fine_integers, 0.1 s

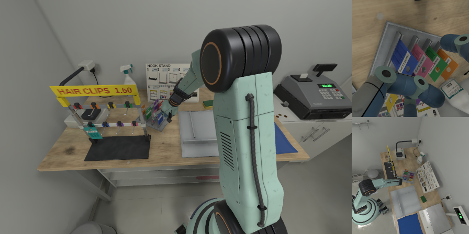R 533 -41 142, 36 31 -88, 80 39 47, 66, tips 0 28 103, 41 23 147, -42 24 147. Base. Camera 39 167 678, 60 -37 -71, -52 -85 0
53253,-4082,14169,15039,24852,7058,6611,0,2822,10251,4063,2326,14682,-4179,2387,14710,0,0,0

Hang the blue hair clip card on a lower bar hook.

56965,-6152,12895,13940,24476,7216,6646,0,2822,10249,4091,2345,14684,-4203,2382,14713,-4,-3,0
